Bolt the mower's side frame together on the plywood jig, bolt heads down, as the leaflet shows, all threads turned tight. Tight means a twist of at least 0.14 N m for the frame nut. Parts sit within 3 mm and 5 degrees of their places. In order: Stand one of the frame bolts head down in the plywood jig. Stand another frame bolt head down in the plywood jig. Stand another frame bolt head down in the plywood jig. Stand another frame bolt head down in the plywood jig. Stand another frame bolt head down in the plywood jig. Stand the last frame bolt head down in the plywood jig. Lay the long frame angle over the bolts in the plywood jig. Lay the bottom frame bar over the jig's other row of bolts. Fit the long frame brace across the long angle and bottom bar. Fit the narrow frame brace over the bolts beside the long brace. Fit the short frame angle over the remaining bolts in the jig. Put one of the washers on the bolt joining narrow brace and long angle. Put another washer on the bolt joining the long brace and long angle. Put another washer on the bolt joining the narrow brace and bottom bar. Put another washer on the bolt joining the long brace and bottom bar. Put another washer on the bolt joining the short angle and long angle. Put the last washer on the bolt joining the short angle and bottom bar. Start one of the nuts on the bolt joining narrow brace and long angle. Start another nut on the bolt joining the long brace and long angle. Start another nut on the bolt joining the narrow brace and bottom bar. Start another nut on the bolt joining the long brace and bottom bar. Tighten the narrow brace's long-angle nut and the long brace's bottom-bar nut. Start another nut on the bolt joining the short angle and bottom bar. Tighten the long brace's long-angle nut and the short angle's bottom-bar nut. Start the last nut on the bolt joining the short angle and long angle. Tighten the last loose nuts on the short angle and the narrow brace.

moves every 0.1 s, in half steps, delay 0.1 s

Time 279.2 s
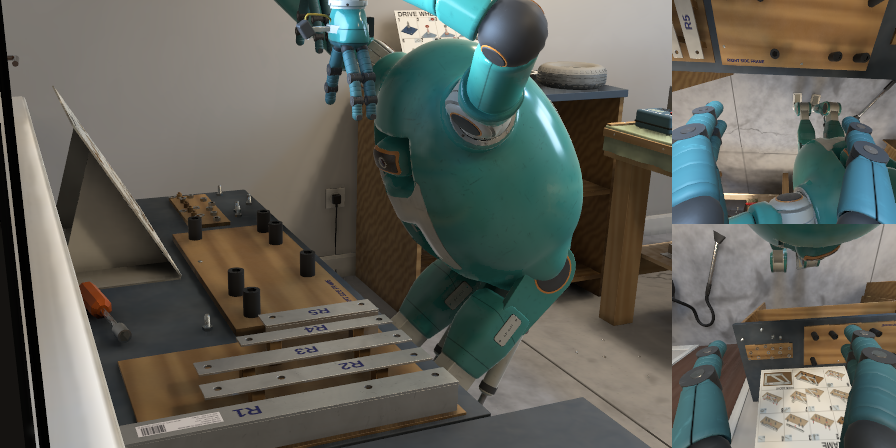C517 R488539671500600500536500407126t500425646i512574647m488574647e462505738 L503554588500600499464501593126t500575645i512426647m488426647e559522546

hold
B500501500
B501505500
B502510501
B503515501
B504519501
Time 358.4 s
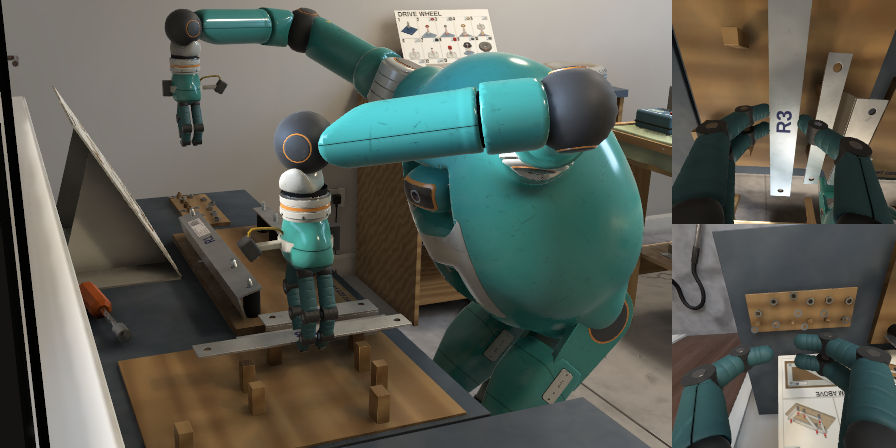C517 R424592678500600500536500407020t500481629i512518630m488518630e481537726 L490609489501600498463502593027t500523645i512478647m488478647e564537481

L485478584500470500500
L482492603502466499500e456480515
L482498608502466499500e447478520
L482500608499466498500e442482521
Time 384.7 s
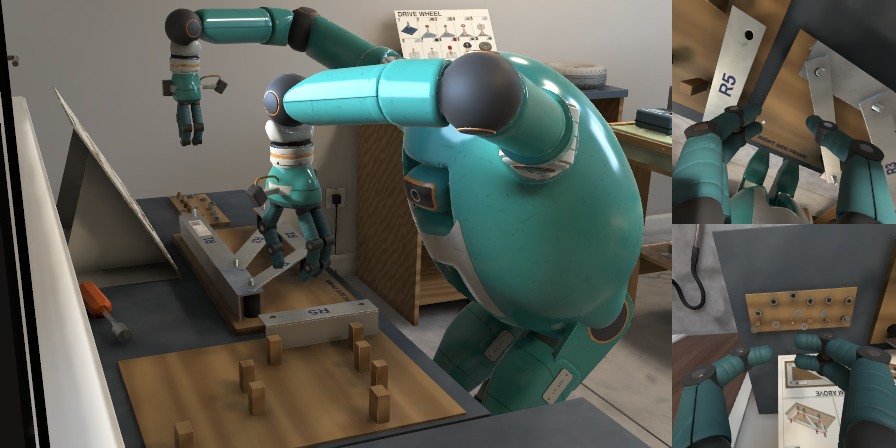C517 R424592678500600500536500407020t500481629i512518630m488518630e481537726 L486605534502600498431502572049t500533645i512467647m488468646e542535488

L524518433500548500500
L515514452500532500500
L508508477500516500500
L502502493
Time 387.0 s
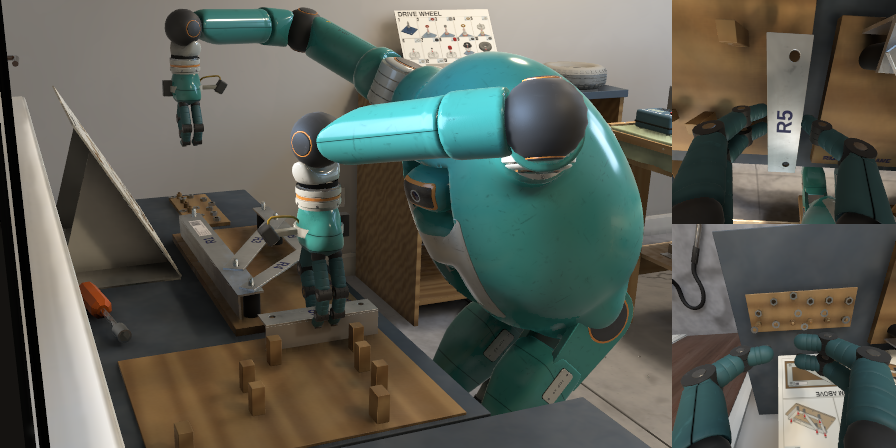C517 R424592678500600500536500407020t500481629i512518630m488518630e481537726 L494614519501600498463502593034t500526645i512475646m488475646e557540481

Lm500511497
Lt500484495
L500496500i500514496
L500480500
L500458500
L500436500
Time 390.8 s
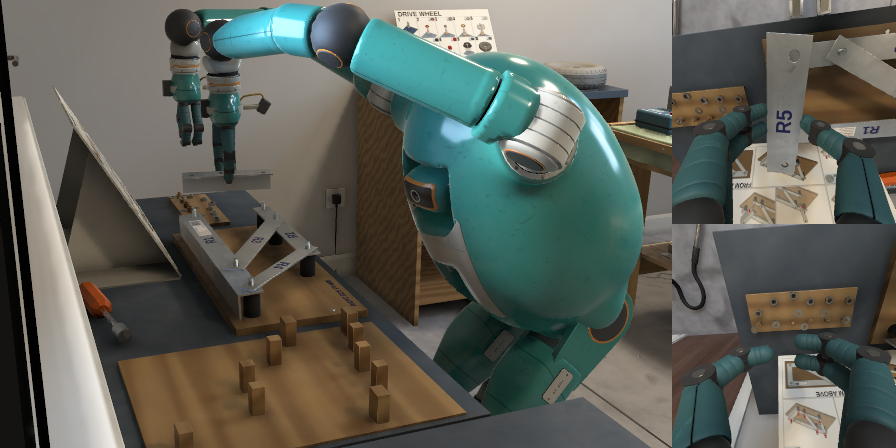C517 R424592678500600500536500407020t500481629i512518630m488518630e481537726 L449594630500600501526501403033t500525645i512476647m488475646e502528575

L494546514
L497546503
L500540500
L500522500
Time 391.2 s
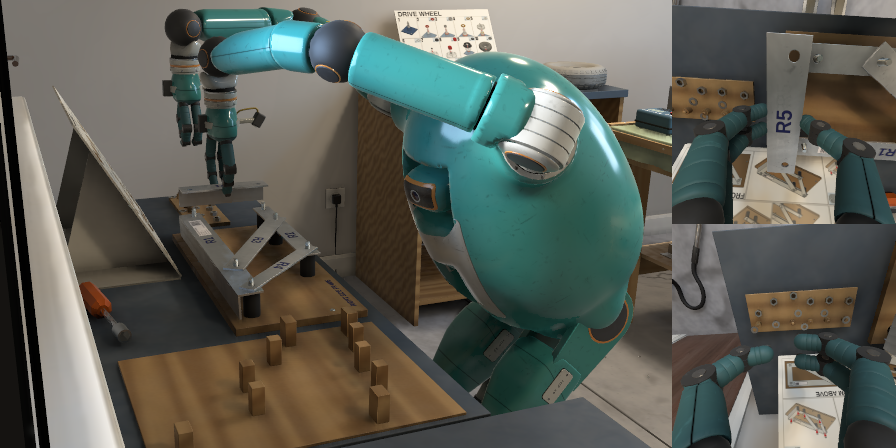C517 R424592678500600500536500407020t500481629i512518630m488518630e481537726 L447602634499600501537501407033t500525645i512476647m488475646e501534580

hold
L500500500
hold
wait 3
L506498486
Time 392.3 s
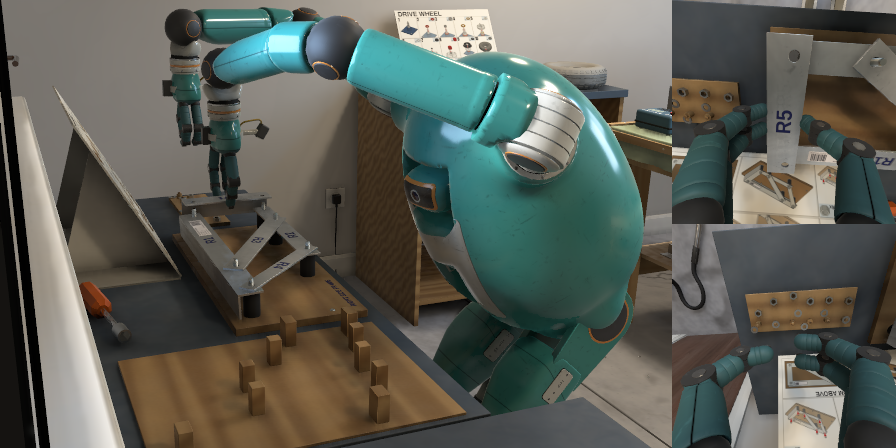C517 R424592678500600500536500407020t500481629i512518630m488518630e481537726 L450606628499600502537502407033t500525645i512476647m488475646e500531573

L503506495
L500510500
L500508500
L500508500
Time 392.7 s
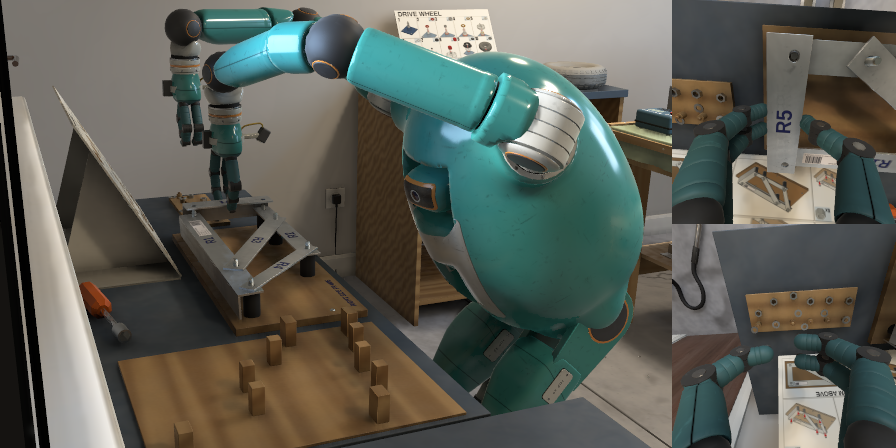C517 R424592678500600500536500407020t500481629i512518630m488518630e481537726 L450607627499600502537502407033t500525645i512476647m488475646e500530571

L500506500
L500504500
hold
hold
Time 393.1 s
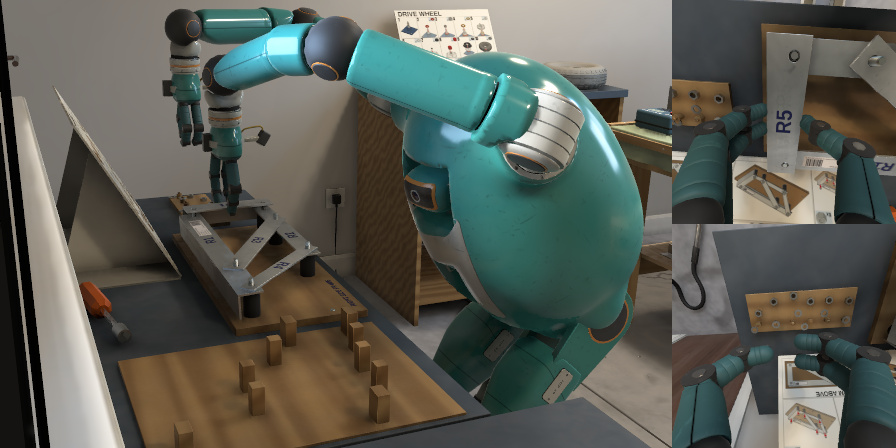C517 R424592678500600500536500407020t500481629i512518630m488518630e481537726 L450608627499600502537502407033t500525645i512476647m488475646e499531571

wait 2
L500504500
L500510500
L500512500
L500510500
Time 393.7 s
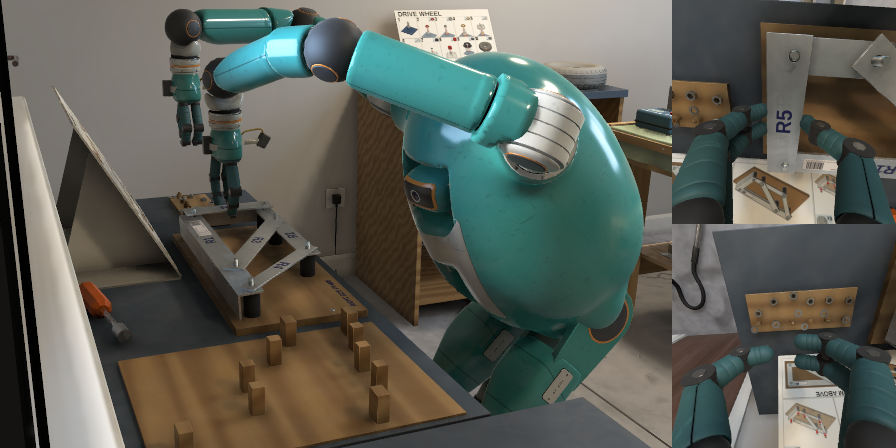C517 R424592678500600500536500407020t500481629i512518630m488518630e481537726 L450610627499600502537502407033t500525645i512476647m488475646e499532571

hold
hold
hold
hold
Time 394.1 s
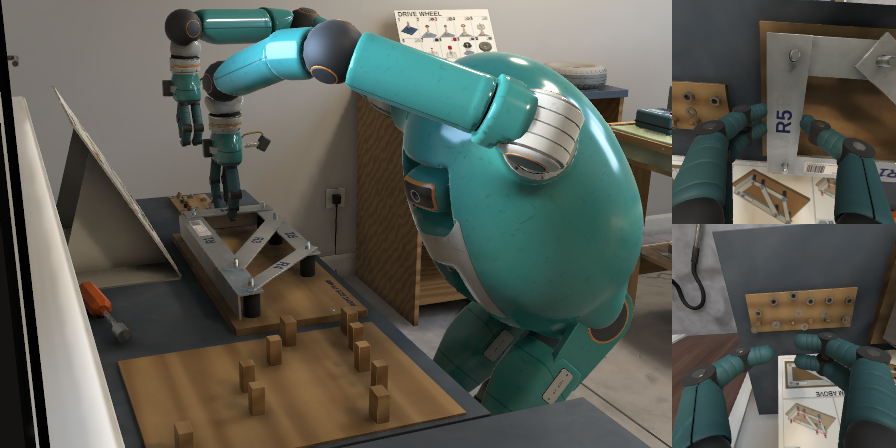C517 R424592678500600500536500407020t500481629i512518630m488518630e481537726 L450611627499600502537502407033t500525645i512476647m488475646e499532571

Li500513496m500512496
hold
hold
Lt500485495m500511497
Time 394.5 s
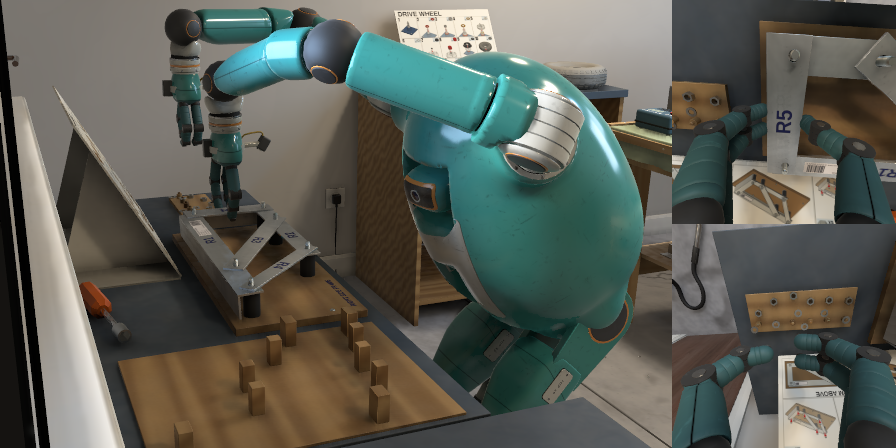C517 R424592678500600500536500407020t500481629i512518630m488518630e481537726 L450611627499600502537502407033t500525645i512476647m488476646e499532571

L500500500t500493498i500506499m500505499
Lt500501500i500499500m500499500
Lt500502500i500498500m500498500
Lt500503500i500497500m500497500
Lt500503500i500496500m500497500
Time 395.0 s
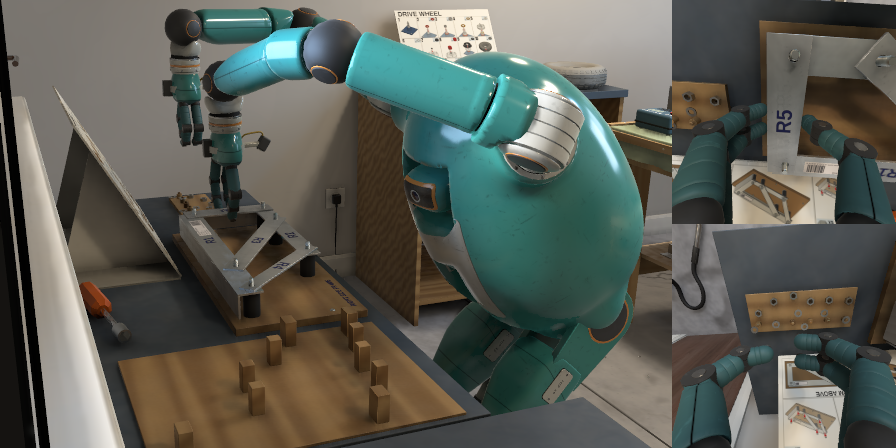C517 R424592678500600500536500407020t500481629i512518630m488518630e481537726 L450611627499600502537502407037t500528645i512474647m488474646e499532571

L500496500t500506500i500494500m500494500
L503480495m500496500
R501498496500498500500 L506458486500502500500m500497500
R507490475500492500500 L516438464500506500500
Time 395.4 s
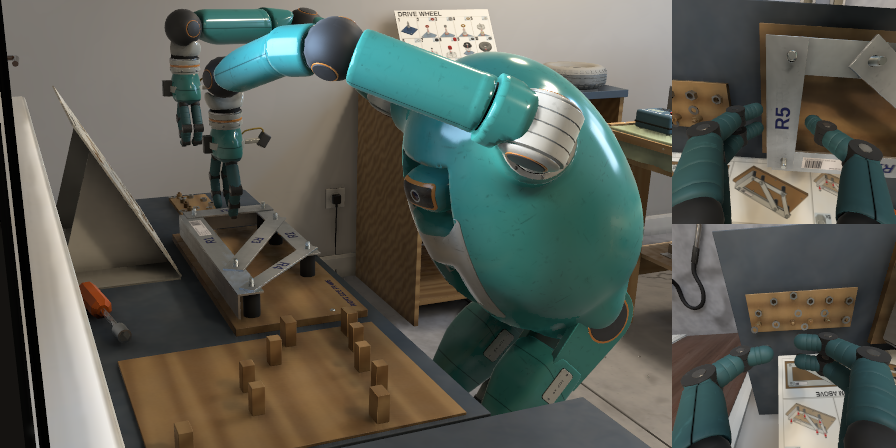C517 R424592678500600500537500407020t500481629i512518630m488518630e481537726 L451608626499600502537502407047t500533645i512468647m488469646e499531570

R515484445500486500500 L528428440500510500500m500499500
R525486414500482500500 L537432414500512500500
R530500395500478500500e464478456 L543446400499512498500
R525542407500474500500 L549468390499512498500e542452396
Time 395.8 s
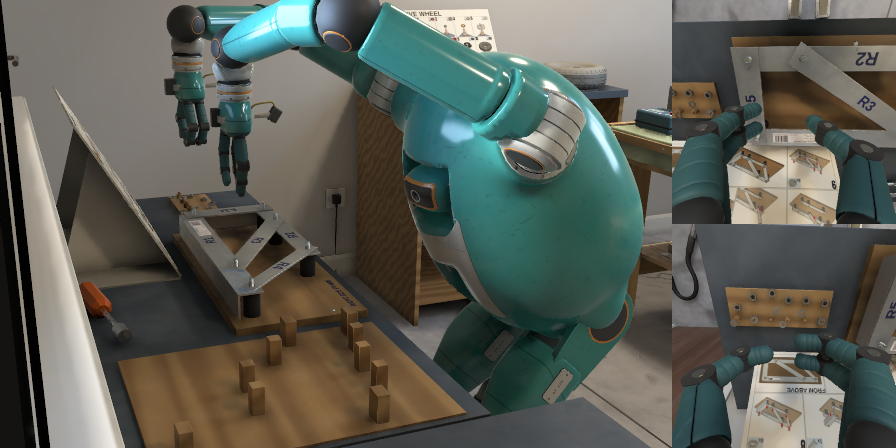C517 R427589667500600500545500411020t500481629i512518630m488518630e478536722 L456595614499600502531502405049t500534645i512468647m488468646e504519556

R518586432500470500500 L550486385500514500500
R512610457500472500500 L550498385498512501500
R509610468500476500500 L550502385498512499500
R506586477500482500500 L551502383499512498500
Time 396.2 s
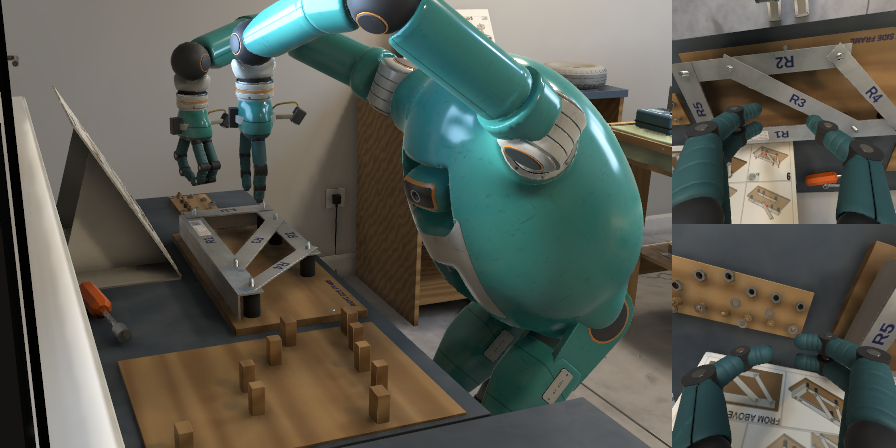C517 R432605651500600500562500422020t500481629i512518630m488518630e470536714 L467590589499600502522502403049t500534645i512468647m488468646e514511533

R504558486498486501500 L551500383499512498500
R502528493 L550500385498512499500
L550502387498512499500
L550502385498512499500e580534410
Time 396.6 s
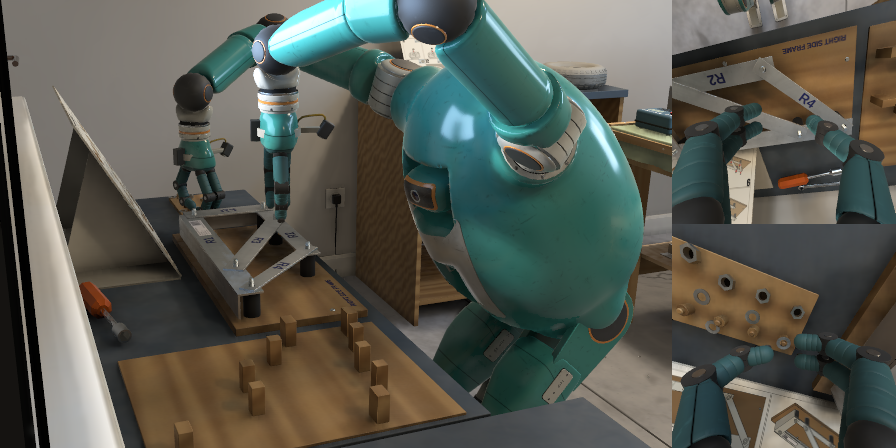C517 R433619647500600500570500429020t500481629i512518630m488518630e466540711 L479590560500600502512502401049t500534645i512468647m488468646e529511511

L549502383498512501500e586538418
L549500383498512501500e591546425
L552500385498512499500e593550435
L552500385498512499500e595544449
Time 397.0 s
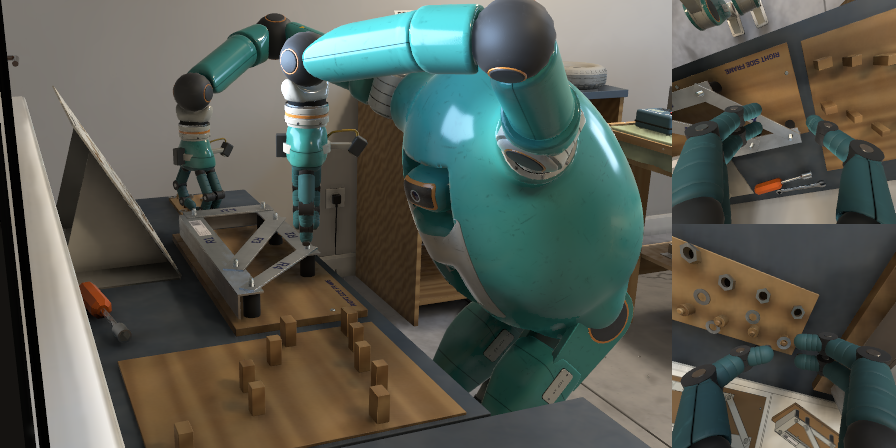C517 R433619647500600500570500429020t500481629i512518630m488518630e467540711 L490590535500600501502501400049t500534645i512468647m488468646e549520492

R500500500 L550500385498512501500e596536464
L550500385500512500500
L550500385500512500500
L548502388498510499500
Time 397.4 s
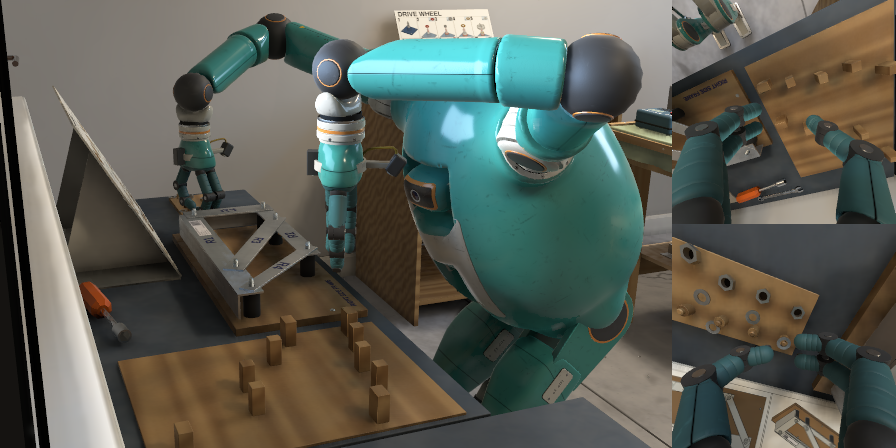C517 R433619647500600500570500429020t500481629i512518630m488518630e467539711 L502590509500600501493501400049t500534645i512468647m488468646e571529483

L546500393498510499500
L535500419498510501500
L523500445498506501500
L512500471
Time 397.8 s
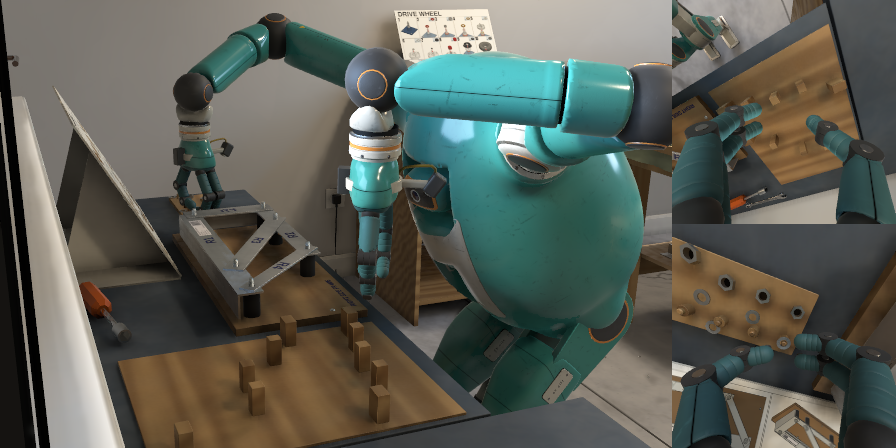C517 R433619647500600500570500429020t500481629i512518630m488518630e467540711 L510590489500600501486501401049t500534645i512468647m488468646e585537481

hold
hold
hold
hold
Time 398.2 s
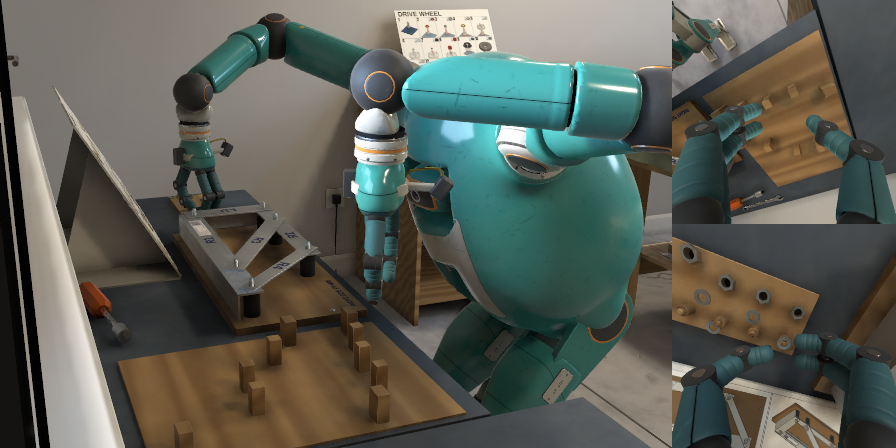C517 R433619647500600500570500429020t500481629i512518630m488518630e467539711 L511590487500600500486500401049t500534645i512468647m488468646e587537481

hold
L499500502
hold
L498500501
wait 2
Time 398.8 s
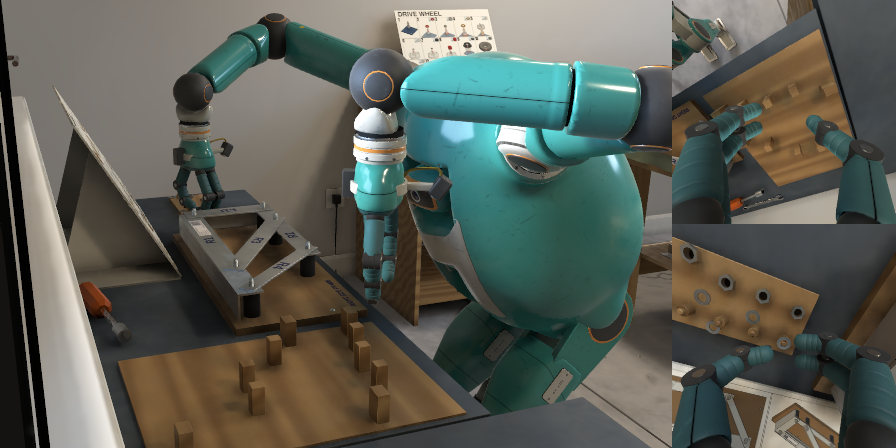C517 R433619647500600500570500429020t500481629i512518630m488518630e467539711 L511590487500600500486500401049t500534645i512468647m488468646e587537481

R501512502
R501522502t500504500i500496500m500496500
R500516500t500505500
Ri500496500m500495500
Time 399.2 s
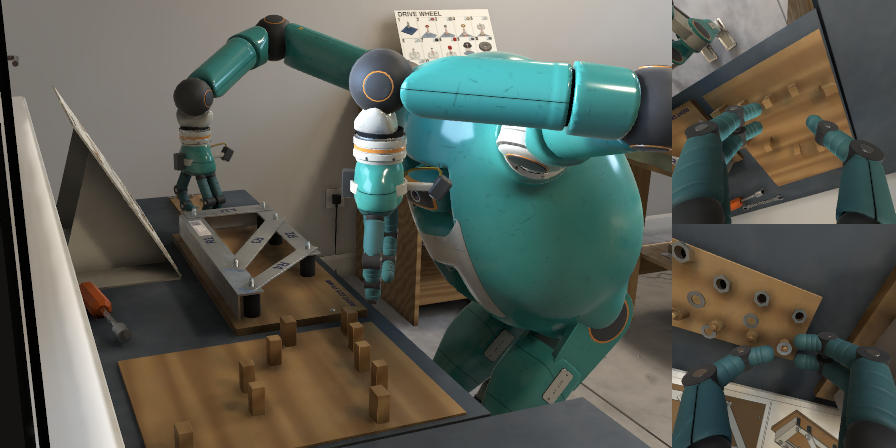C517 R433622648500600500570500429017t500482629i512516630m488516630e466540711 L511590487500600500486500401049t500534645i512468647m488468646e587537481

Rt500504500i500495500m500495500
Rm500495500
Rt500503500i500495500m500495500
Rt500503500i500495500m500495500
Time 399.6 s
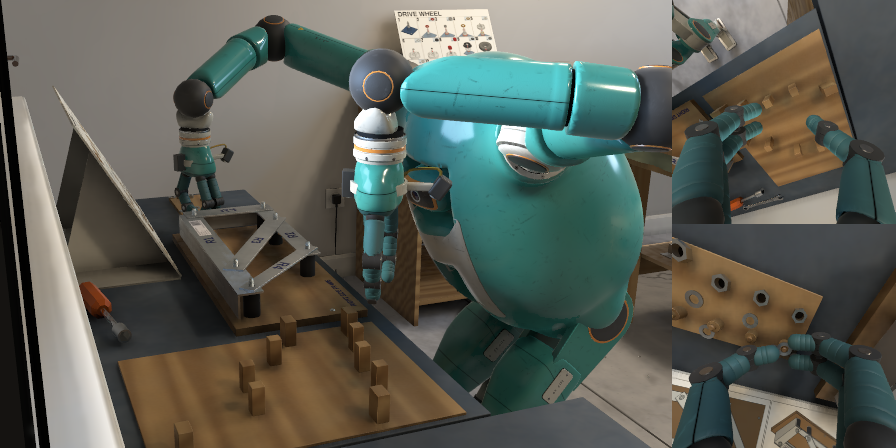C517 R433622647500600500570500429008t500487629i512512630m488512630e466540711 L511590487500600500486500401049t500534645i512468647m488468646e587537481

Rt500504500i500495500m500495500
Rt500498500i500495500m500495500
Rt500500499i500500499m500499499
Rt500502498i500499498m500499498
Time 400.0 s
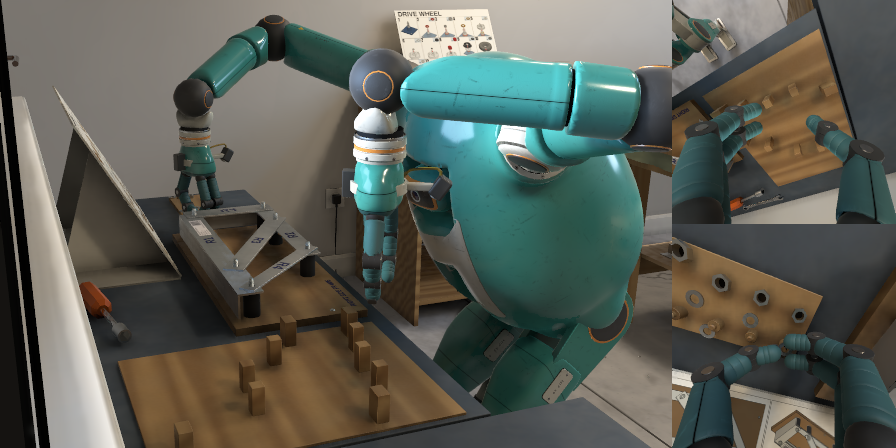C517 R433622647500600500570500429002t500488630i512507631m488507631e466540711 L511590487500600500486500401049t500534645i512468647m488468646e587537481

Rt500504498i500499498m500499498
Rm500498499
Lm500499500
Lt500506502i500494501m500494502
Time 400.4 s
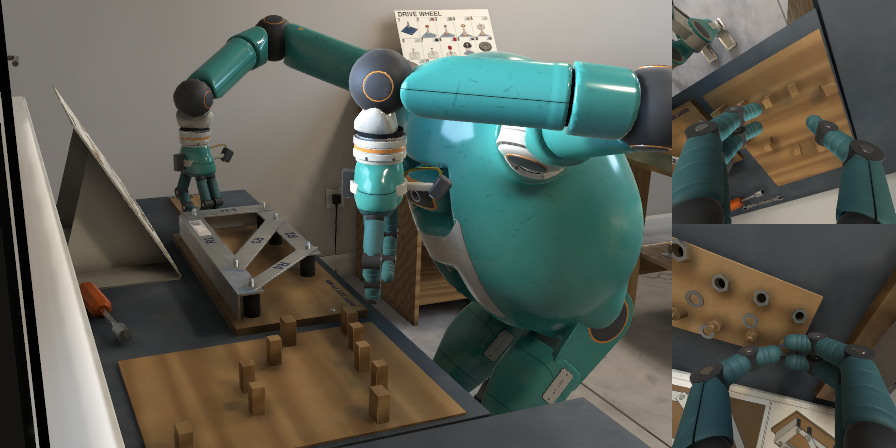C517 R433622647500600500570500429003t500488629i512508630m488508630e466540711 L511590487500600500486500401049t500534645i512468647m488468646e587537481

Lt500518504i500481503m500480504
Lt500530503i500467502m500472503
Lt500533499i500466499m500465498
Li500478497
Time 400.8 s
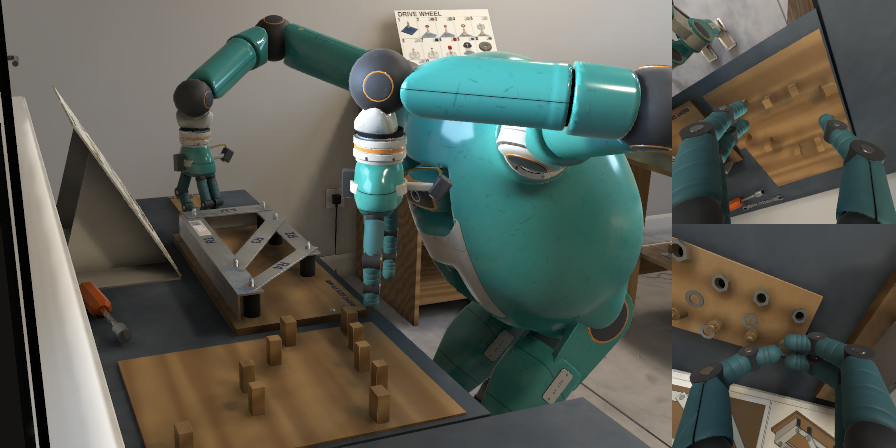C517 R433622647500600500570500429002t500488629i512508630m488508631e466540711 L511590487500600500486500401081t500549649i512451650m488451650e587537481

Lt500513497i500487497
Lt500508497i500494498m500494498
Lt500505498
Lt500501500i500501500m500501500
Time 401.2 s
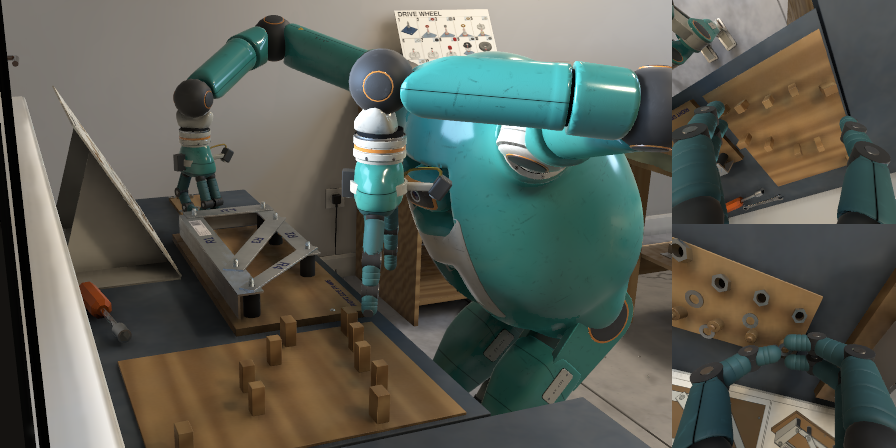C517 R433622647500600500570500429002t500488629i512508630m488508631e466540711 L511590487500600500486500401126t500573646i512427647m488427647e587537481

R500494500 L500500500500502500500t500487500i500510500m500510500
R500486500 Li500512500m500512500
R502472493 Li500510499m500511499
R507456481e502478491 Lt500493499i500510499m500511499
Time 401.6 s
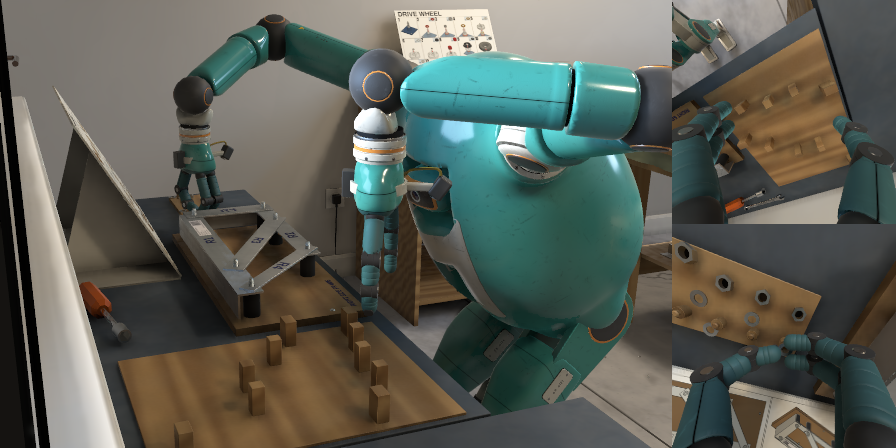C517 R433620647500600500570500429002t500488629i512508630m488508631e466540711 L511590487500600500485500401109t500563646i512437647m488437647e587537481

R513440459 Lt500494500i500511500m500512500
R520428434 Lt500494500i500512500m500513500
R528438412 Lt500494500i500512500m500513498
R532460397 Lt500493500i500512496m500512494
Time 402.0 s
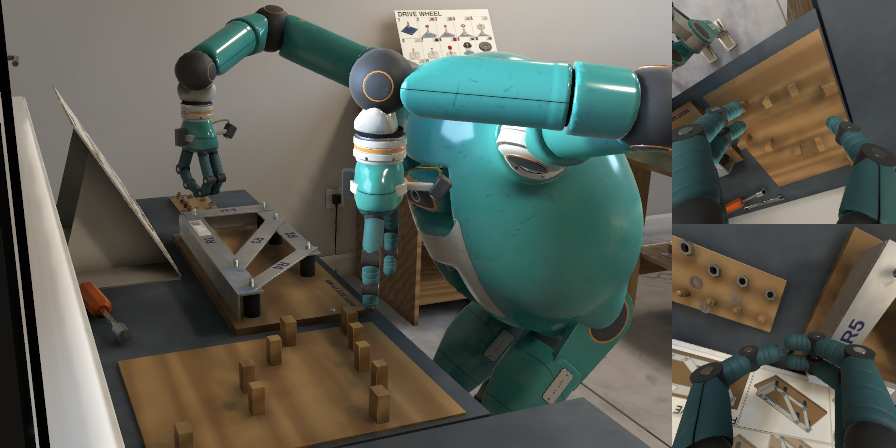C517 R436606636500600500570500429002t500488629i512508630m488508631e465535707 L511590487500600500485500401090t500556646i512449647m488451646e587537481

R534482388e465482408 Lt500493500i500512491m500513488
R535494384500502500500e468484399 Lt500492500i500513485m500513486
R536498383e475486393 Lt500491497i500511488m500511490
R535500385e481492393 Lt500490493i500511492m500510495
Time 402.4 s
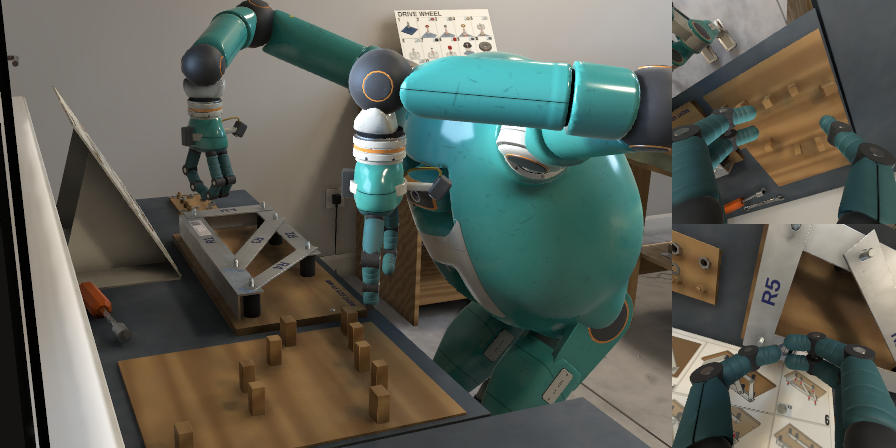C517 R444603612500600500570500428002t500488629i512508630m488508631e458531687 L511590487500600500485500401064t500548646i512466636m488468634e587537481

R535500385e489496391 Lt500490489i500510497m500509498
R536502383e496500387 Lt500488486i500509499m500511499
R535504385e503504391 Lt500489490m500505500
R537504385e511508388 Lt500491494i500505500m500505500
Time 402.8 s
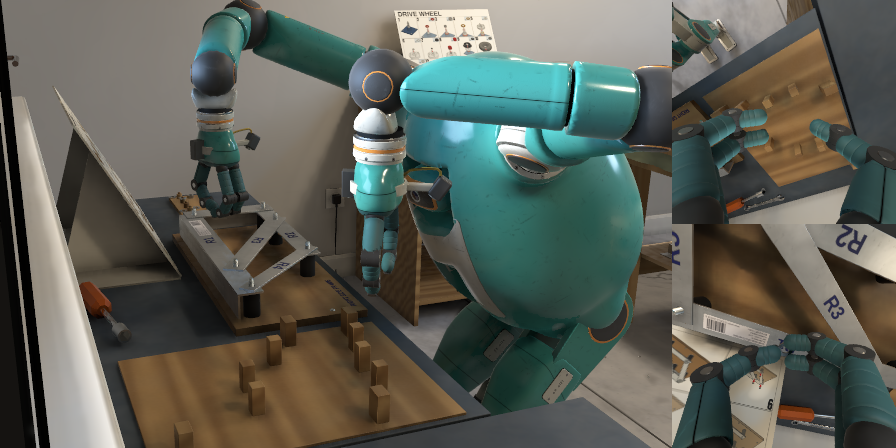C517 R452603586500600501569500428002t500488629i512508630m488508631e455530663 L511590487500600500485500401039t500534633i512477631m488479630e586537481

R537506385498502501500e520512390 Lt500494498i500505500
R535506385e528516390 Lt500495500
R535506385e536520389 Lt500492500
R537504385500500500500e548524388 Lt500494500
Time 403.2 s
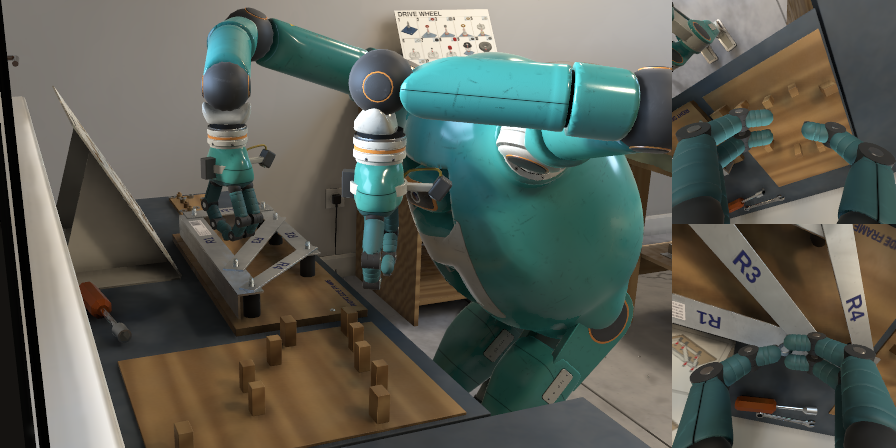C517 R459604564500600500569500427002t500488629i512508630m488508631e460532638 L511591487500600500485500401028t500526629i512481631m488482631e586538481

R536506389e558528391 Lt500495500
R534506394e566534397 Lt500500499i500501500m500501500
R525502414498502501500e562532419 Lt500501500i500501500
R517506443e547526447 Lt500499500
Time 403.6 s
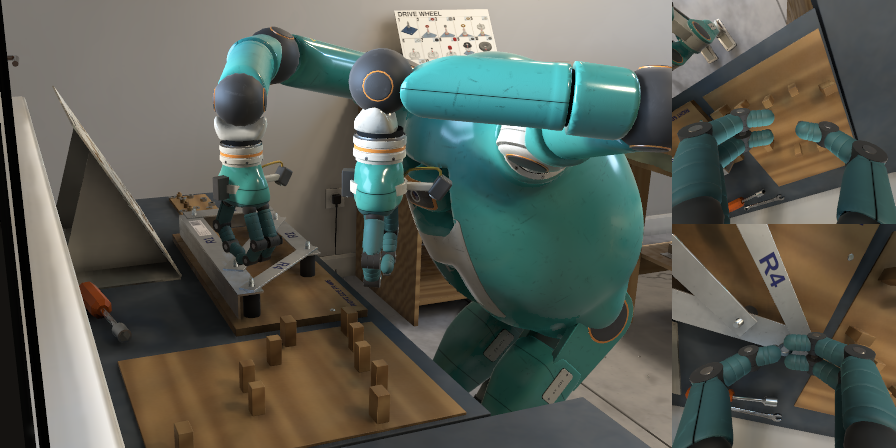C517 R468605537500600501569501427002t500488629i512508630m488508631e472539613 L511590487500600500485500401021t500521629i512483631m488482631e587537481

R508500471498500501500e526510476 Lt500499501i500499500
Lt500498500i500499500
hold
Lt500499500
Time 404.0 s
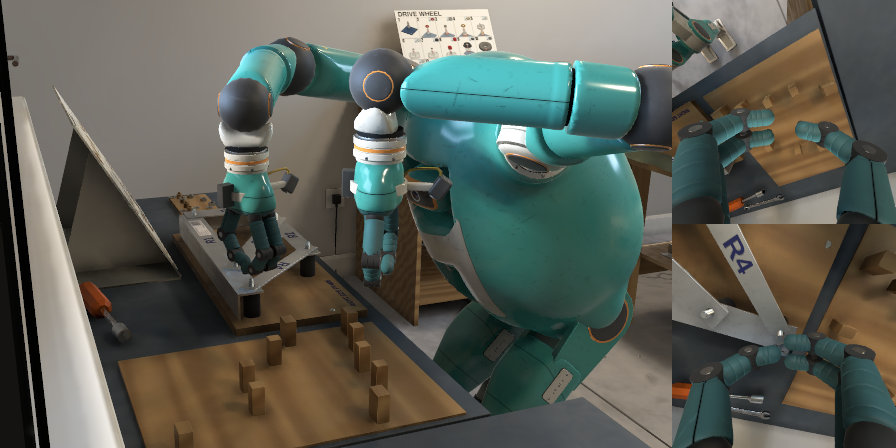C517 R470605531500600500569500427002t500488629i512508630m488508631e479542605 L511590487500600500485500401020t500520630i512482631m488483630e587537481

hold
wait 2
R500510506
R501518510
R499518511
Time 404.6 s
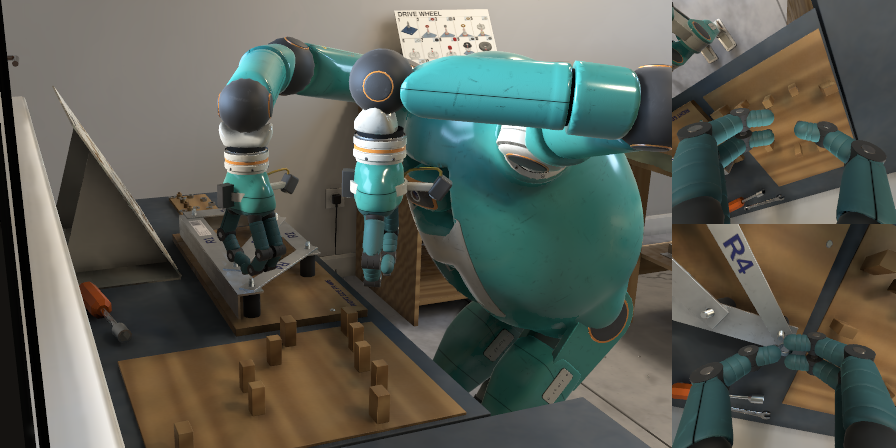C517 R470606532500600500569500427002t500488629i512508630m488508631e478542606 L511590487500600500485500401019t500519629i512482631m488483630e587537481

R499514504
R500512500
R500510500
R500512500
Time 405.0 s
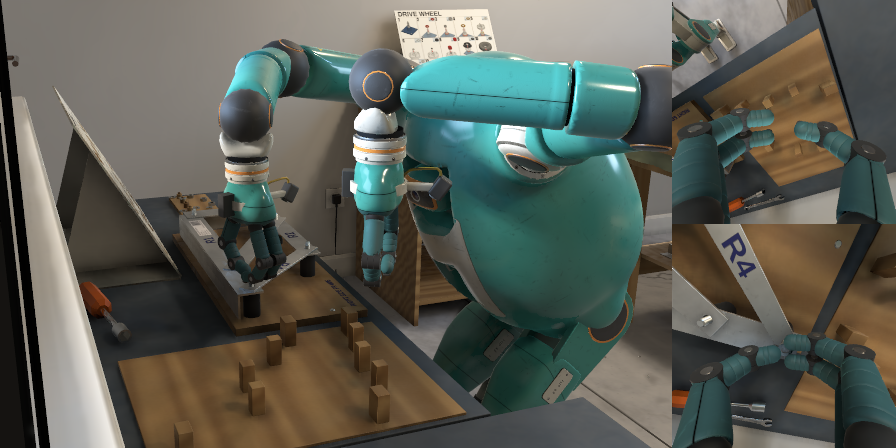C517 R470610533500600500569500427002t500488629i512508630m488508631e477543607 L511590487500600500485500401019t500519629i512482631m488483630e587537481

R500516500
R500510500
hold
hold
